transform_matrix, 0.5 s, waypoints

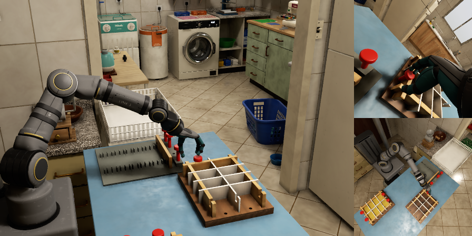R 595 123 106, 4 0 -100, 100 -2 4, 42, tips 13 12 105, 20 66 105, 6 67 105. Base. Camera 190 -1015 752, 28 88 -39, 95 -31 -2
matrix: 0.018 0.999 0.042 0.595 1.000 -0.018 -0.002 0.123 -0.001 0.042 -0.999 0.106; gripper: 0.042; thumb: 0.013 0.012 0.105; index: 0.020 0.066 0.105; middle: 0.006 0.067 0.105
base: 0.000 0.000 0.000

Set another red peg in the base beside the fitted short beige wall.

matrix: 0.018 0.999 0.033 0.593 1.000 -0.018 -0.002 0.132 -0.001 0.033 -0.999 0.112; middle: 0.005 0.067 0.106
base: 0.000 0.000 -0.001
